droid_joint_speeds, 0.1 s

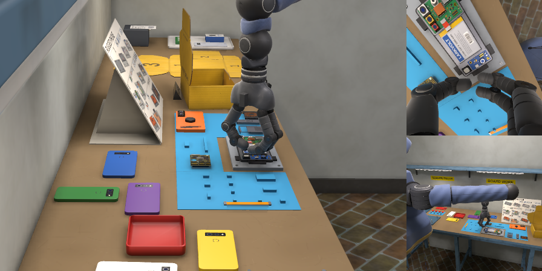R joints 90 47 -109 103 -72 -4 -14, 733 -310 45, 0 0 -100, -93 37 0, 9, tips 0 -17 159, 15 15 161, -15 14 160. Torso joints 752. Base. Camera 514 1229 622, 20 -92 -33, -97 -22 3

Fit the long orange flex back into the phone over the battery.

[-0.12, -0.26, 0.17, 0.08, -0.12, -0.10, 1.21, 0.94, 0.000, 0.000, 0.000, 0.000, 0.000, 0.000, 0.000, 0.000, 0.000, 0.000, 0.000, 0.000, 0.00]
